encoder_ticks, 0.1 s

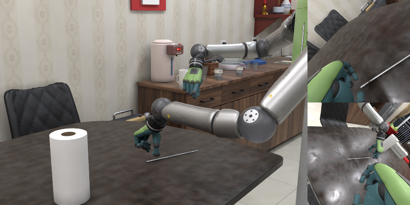R joints 31 65 -38 102 100 -70 -61, 454 -302 163, 1 1 -100, 16 99 1, 16, tips 17 25 106, 17 69 107, 6 43 74, -10 40 66, -21 39 59. L joints 40 20 -51 74 52 -54 -17, 600 50 32, 0 0 -100, -63 78 0, 16, tips 17 -25 106, 17 -69 108, 6 -44 74, -10 -40 66, -21 -39 60. Camera 403 1283 522, 14 -96 -23, -99 -15 0
2406,2786,1613,3204,3189,1257,1358,16,17,25,106,17,69,107,6,43,74,-10,40,66,-21,39,59,2504,2277,1469,2890,2638,1436,1856,16,17,-25,106,17,-69,108,6,-44,74,-10,-40,66,-21,-39,60

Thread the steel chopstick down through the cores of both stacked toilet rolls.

2392,2812,1626,3201,3210,1260,1349,16,17,25,107,17,68,107,6,43,74,-10,40,65,-21,39,59,2499,2270,1467,2871,2639,1450,1846,16,17,-25,106,17,-69,108,6,-44,74,-10,-40,67,-21,-39,60
